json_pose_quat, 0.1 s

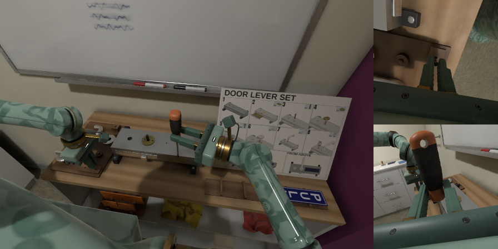R 436 -129 223, 25 97 -1, 97 -25 3, 27. L 401 180 52, 0 -1 -100, -100 1 0, 8. Base. Camera 105 -202 584, 72 10 -69, 15 -99 1
{"right": {"position": [0.436, -0.129, 0.223], "rotation": [0.423, -0.554, -0.443, -0.564], "gripper": 0.027}, "left": {"position": [0.401, 0.180, 0.052], "rotation": [0.002, 0.704, -0.710, 0.004], "gripper": 0.008}, "base": [0.000, 0.000, 0.000]}

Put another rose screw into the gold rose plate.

{"right": {"gripper": 0.001}, "left": {"position": [0.410, 0.163, 0.091], "rotation": [0.002, 0.704, -0.710, 0.003], "gripper": 0.000}}
